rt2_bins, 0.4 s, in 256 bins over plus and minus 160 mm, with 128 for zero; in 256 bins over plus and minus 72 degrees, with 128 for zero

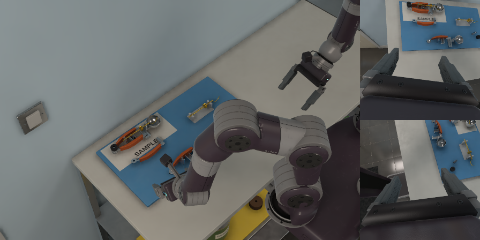R 326 -165 227, 12 67 -73, 99 -10 8, 94. L 369 322 210, 64 -21 -74, -26 -96 6, 94. Base. Camera -239 803 1446, 48 -41 -78, -68 -73 -3

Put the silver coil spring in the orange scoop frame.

0 128 128 102 128 128 128 0 128 128 102 128 128 128 0 128 128 128
